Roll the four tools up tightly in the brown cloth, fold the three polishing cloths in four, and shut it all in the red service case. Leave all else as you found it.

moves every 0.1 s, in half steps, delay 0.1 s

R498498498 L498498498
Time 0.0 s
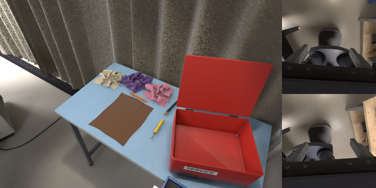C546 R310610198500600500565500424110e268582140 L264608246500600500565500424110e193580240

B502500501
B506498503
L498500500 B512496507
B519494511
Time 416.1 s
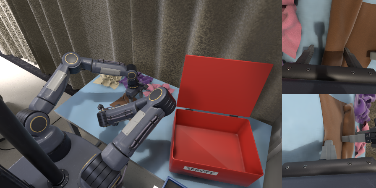C546 R478715419531568567543428554000e522631367 L496716440513599489438499422077e413639441

L504498501500504500500
L504500501500504498500
L504500501502504498500
L504500501502504500500
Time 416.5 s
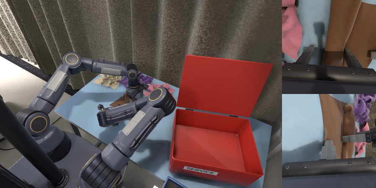C546 R478715419531568567543428554000e522631367 L497716441513598488436499423077e414639440

L504500501502504500500
L505500503500504500500
L505498503500504498500
L505500503502504498500
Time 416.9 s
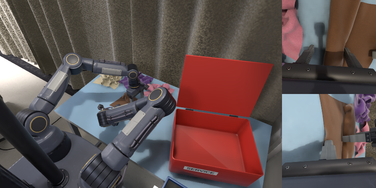C546 R478715419531568567543428554000e522631367 L498716441512599488433499426077e415640440

L505500503502504498500
hold
L503498504
hold
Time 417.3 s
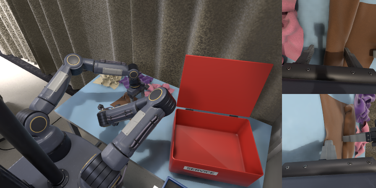C546 R478715419531568567543427554000e522631367 L498716441512598487431499427078e415641440

hold
hold
hold
hold
hold
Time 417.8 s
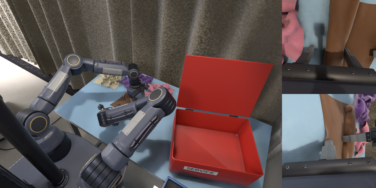C546 R478715419531568567543427554000e522631367 L498716441512598487431499427078e415641440

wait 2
L498500500
L495500497502500498497
L491500495
L487500494504500499500
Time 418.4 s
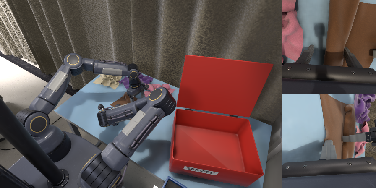C546 R478715419531568567543427554000e522631367 L498716441513598487431500427077e415641440

L485500496504500499497
L484498499
R497506496 L483498505500500500497
L483498505
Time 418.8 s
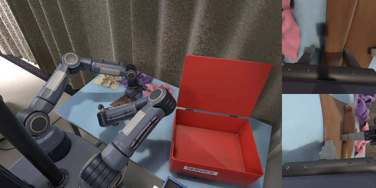C546 R478715419531568567543428554000e522631367 L495716441513599489431501427069e411639441

R497504496 L483498507500500500497
L485498507
L485500509500500500497
L486500511e487508506
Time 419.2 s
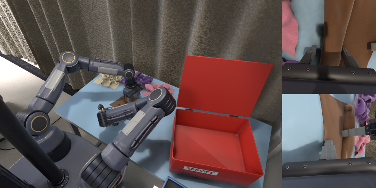C546 R478715419531568567543428554000e522631367 L492716442513599489431501427063e408638442

L488498510
L491498506
hold
hold
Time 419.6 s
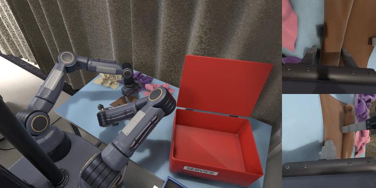C546 R478715419531568567543428554000e522631367 L490716444513599489431501427063e407639443

hold
L500498498498498500497
L497498496
hold
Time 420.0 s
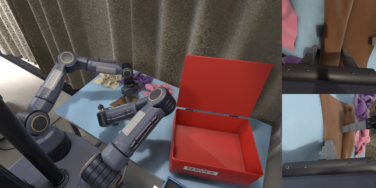C546 R478715419531568567543428554000e522631367 L490716444513598488432500427063e407639443

L499498496500500500496
L500498498500500500497
hold
L500498500500500500497
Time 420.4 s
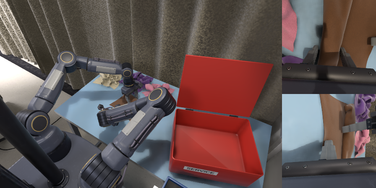C546 R478715419531568567543428554000e522631367 L490716444513598488432500427057e406639443

hold
L500500498500500500497
hold
L498500498500500500497
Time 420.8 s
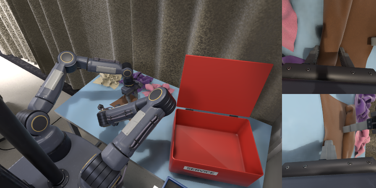C546 R478715419531568567543428554000e522631367 L490716444513598488432500427051e407639443

hold
hold
L500498498500500500497
hold
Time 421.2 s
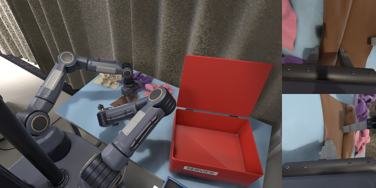C546 R478715419531568567543428554000e522631367 L490716444513598488432500427045e407639443

L500498500502500500497
hold
hold
L500498498500500500500
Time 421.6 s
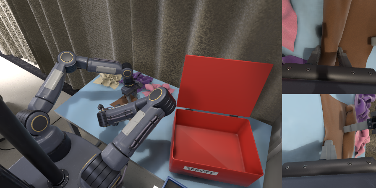C546 R478715419531568567543428554000e522631367 L490716444513598488432500427043e407639443

L500498498500500500497
L500500498500500500496
hold
L500498498500500500497
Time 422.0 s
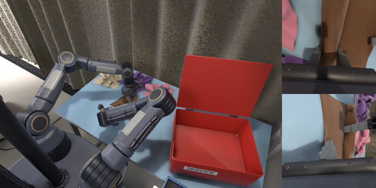C546 R478715419531568567543428554000e522631367 L490716444513599488432500427040e407639443

hold
hold
hold
hold
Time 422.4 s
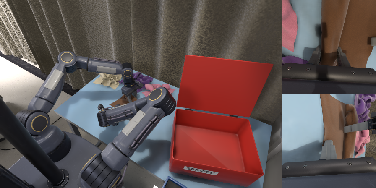C546 R478715419531568567543428554000e522631367 L490716444513599488432500427038e407639443

hold
hold
L498500500500500500497
hold
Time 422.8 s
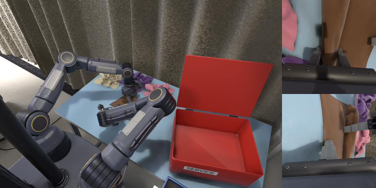C546 R478715419531568567543428554000e522631367 L490716444513599488432500427038e407639443

hold
L500498498
L500498498500500500508
hold
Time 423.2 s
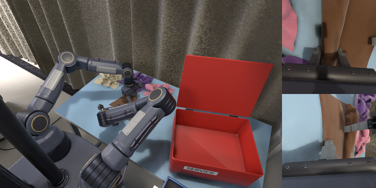C546 R478715419531568567543428554000e522631367 L490716444512599488432500427038e407639443

hold
hold
hold
hold
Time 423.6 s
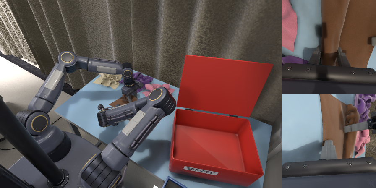C546 R478715419531568567543428554000e522631367 L490716444512598488432500427038e407639443

hold
hold
R501498496498502502510
R503496491496504503500
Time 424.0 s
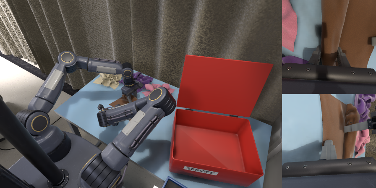C546 R478715419531568566544428554000e522631367 L490716444512598488432500427038e407639443

R506488487495504505500
R507480484495506505517
R515472481493508507500
R521468482490508510510
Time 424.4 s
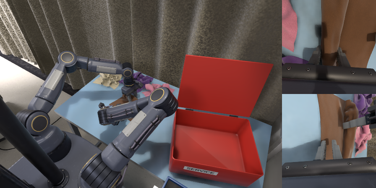C546 R480712416531572562549432555017e524626362 L490716444512598488432500427038e407639443

R530466485484506515500
R535466492481504518505
R542466497479500522500
R545466500480498524500e530476414
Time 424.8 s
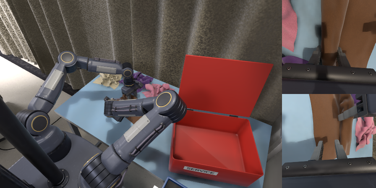C546 R486706414525581553557443560030e527619351 L490716444512598488432500427038e407639443

R540470499481498522500
R533474500485498519500
R522482500490500514500 L498498498
R514488500493500509500
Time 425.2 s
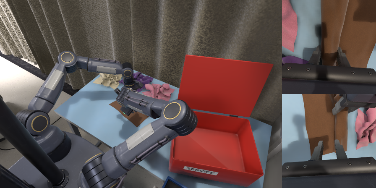C546 R494700415511590542563461567030e533615335 L490716444512598488432500427038e407639443

hold
hold
hold
hold
hold
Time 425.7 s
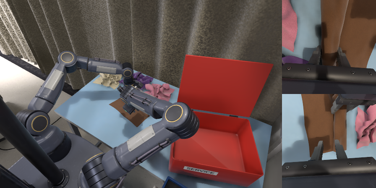C546 R495699415509591541564463567030e533615333 L490716444512598488432500427038e407639443

hold
hold
hold
hold
hold
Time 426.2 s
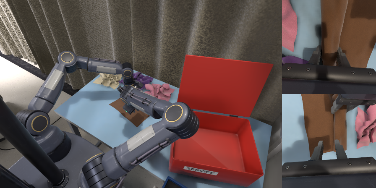C546 R495699415509591541564463567030e533615334 L490716444512598488432500427038e407639443

hold
hold
hold
hold
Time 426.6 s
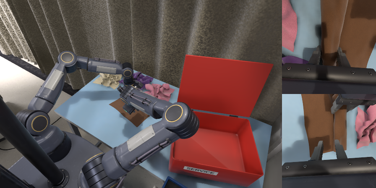C546 R495699415509591541564463567030e533615334 L490716444512598488432500427038e407639443

hold
hold
hold
hold
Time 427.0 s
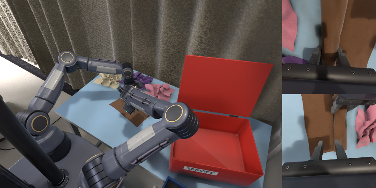C546 R495699415509591541564463567030e533615334 L490716444512598488432500427038e407639443

hold
hold
hold
hold
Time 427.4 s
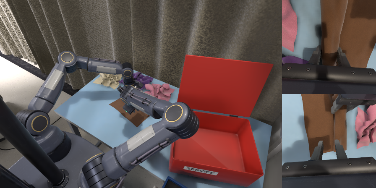C546 R495699415509591541564463567030e533615334 L490716444512598488432500427038e407639443

hold
hold
hold
hold
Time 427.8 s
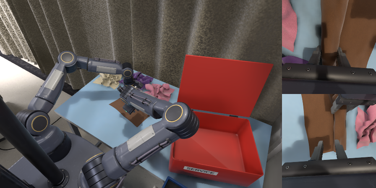C546 R495699415509591541564463567030e533615334 L490716444512598488432500427038e407639443

hold
hold
hold
hold
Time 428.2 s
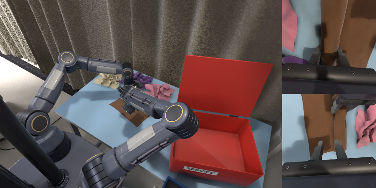C546 R495699415509591541564463567030e533615334 L490716444512598488432500427038e407639443

hold
hold
hold
hold
hold
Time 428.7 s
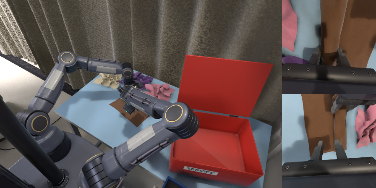C546 R495699415509591541564463567030e533615334 L490716444512598488432500427038e407639443

hold
hold
hold
hold
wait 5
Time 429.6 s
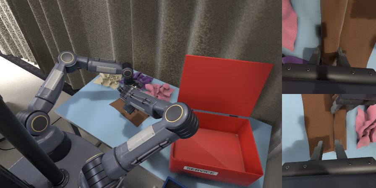C546 R495699415509591541564463567030e533615334 L490716444512598488432500427038e407639443

hold
hold
hold
hold
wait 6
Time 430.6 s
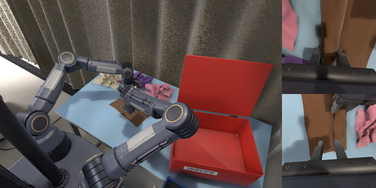C546 R495699415509591541564463567030e533615334 L490716444512598488432500427038e407639443

hold
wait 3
R505496503498500502511 L498498498502500498500
R509494507495500505520 L498498498505500495500
R518492511493498507500 L498496498509500492500
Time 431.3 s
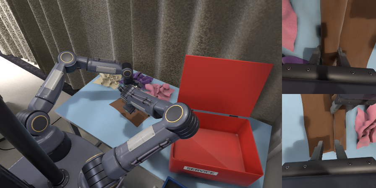C546 R496699416508592539565465568035e534616333 L490716444514598489432502427038e406638443

R523488518490498512500 L498494498512500490500
R528488523486500515500 L498492498516500485500
R525488526485500517500 L497492496517500483500
R517490527483498519500 L497492496519500480500
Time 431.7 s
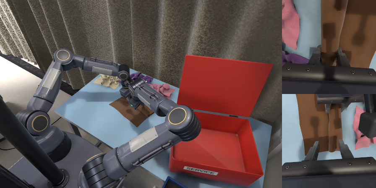C546 R502697420499595531567478571050e536620334 L490715444523597500433516428038e401633442

R508494525483498519500 L497492496519500480500
R498498525483500519500 L496490499521502480500
R492500522483500517500 L495490497519502480500
R490502522482500515500 L497492496519500480500e484476493
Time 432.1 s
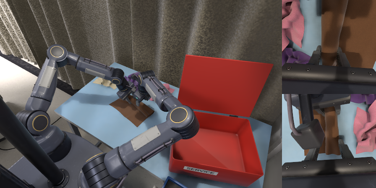C546 R502696426485597519568496573050e538627342 L489713444536592513436535432038e397627440

R490504522482500515500e496538547 L497494496519500480500e490478492
R489506520482502515500 L497492496519500482500
R489506520482502515500 L497492496519500482500
R491504518484500515500 L497492496521500480500
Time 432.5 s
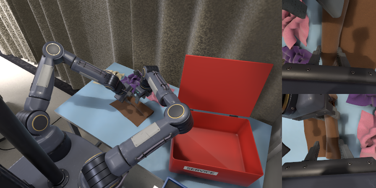C546 R501697430476597508568511572050e537633349 L489712443546585524440550437038e395623439

R491504516486500515500 L495494497521500480500
R492506514486500515500 L495494497519500480500
R494506511486500513500 L497494496519500482500
R495506509486500513500 L498494498519500482500
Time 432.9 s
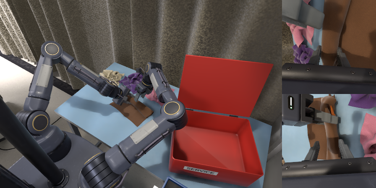C546 R499698433465594498566526570050e534638356 L488712443557574535448566445038e393622439

R495506507488500512500 L499494496521500480500
R497506507488500512500 L497494496521500480500
R497506505488500510500 L497494496521500480500
R497506505489500508500 L498494498517500483500
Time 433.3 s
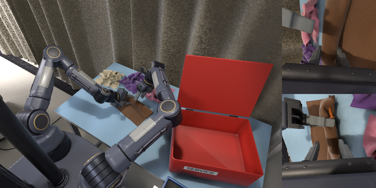C546 R499700435457589488563540567050e531644364 L488711442567559545459580457037e390633444

R496504503493500507500 L499494496514500485508
R496502501495500505500 L500494498510500490500
R498500500496500503500 L499496496507500493500
L498498498
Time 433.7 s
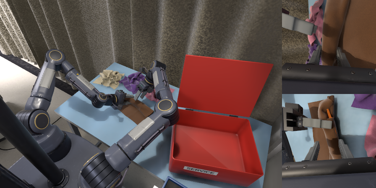C546 R498701436453587484561545565050e529647367 L488710442571550550466586463037e389639446

hold
hold
hold
L500498498502500500500
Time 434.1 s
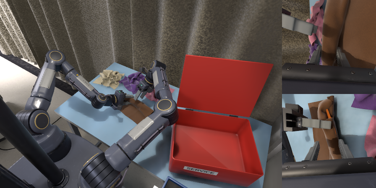C546 R498701436453587484561545565050e529647367 L488710442571549550466587463037e389639446

hold
hold
hold
hold
hold
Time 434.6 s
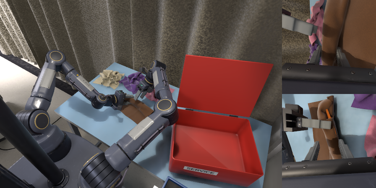C546 R498701436453587484561545565050e529647367 L488710442571549550466587464037e389640446

hold
hold
hold
hold
hold
